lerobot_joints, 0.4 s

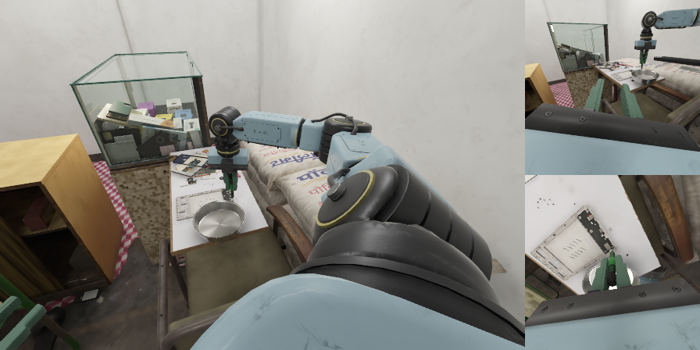R joints 34 76 -35 87 -101 90 71, 393 -546 805, 0 1 -100, -91 -41 -1, 12. L joints 16 2 -21 98 -99 55 104, 458 -69 873, 27 -96 0, -93 -26 -26, 30. Torso joints 186. Camera 59 -79 1236, 36 -74 -57, -90 -44 0
{"right_j1.pos": 34.2, "right_j2.pos": 75.8, "right_j3.pos": -34.5, "right_j4.pos": 87.4, "right_j5.pos": -101.2, "right_j6.pos": 89.8, "right_j7.pos": 71.3, "right_grip.pos": 11, "left_j1.pos": 16.5, "left_j2.pos": 1.6, "left_j3.pos": -20.7, "left_j4.pos": 98.4, "left_j5.pos": -99.3, "left_j6.pos": 55.5, "left_j7.pos": 103.7, "left_grip.pos": 28, "t1.pos": 186.2}

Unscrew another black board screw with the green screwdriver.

{"right_j1.pos": 35.2, "right_j2.pos": 75.9, "right_j3.pos": -36.1, "right_j4.pos": 86.9, "right_j5.pos": -100.7, "right_j6.pos": 89.2, "right_j7.pos": 28.0, "right_grip.pos": 0, "left_j1.pos": 16.5, "left_j2.pos": 1.6, "left_j3.pos": -20.8, "left_j4.pos": 98.3, "left_j5.pos": -99.3, "left_j6.pos": 55.5, "left_j7.pos": 103.7, "left_grip.pos": 28, "t1.pos": 186.1}
